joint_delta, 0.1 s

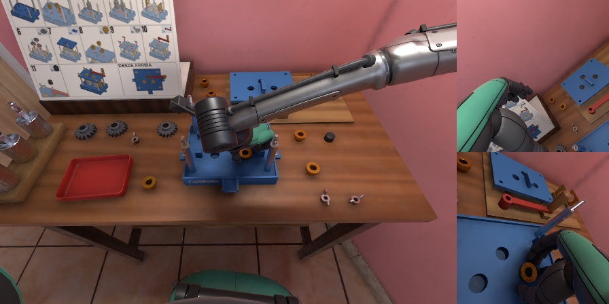R joints 111 11 -114 112 65 -92 134, 432 6 865, 2 -2 -100, 86 -51 3, 40, tips 15 18 124, 24 73 125, 6 74 126, -10 40 60, -22 40 54. L joints 127 41 -82 99 84 -93 57, 519 115 1198, 0 0 -100, -100 0 0, 96, tips 15 12 123, 21 -106 124, 4 -106 125, -13 -107 122, -28 -104 102. Torso joints 225. Base. Head 6 46. Camera 141 9 1265, 58 8 -81, 11 -99 -2

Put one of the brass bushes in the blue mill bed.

R505503506504505496498505t499497500i500502500m500502500r500500502l501499503
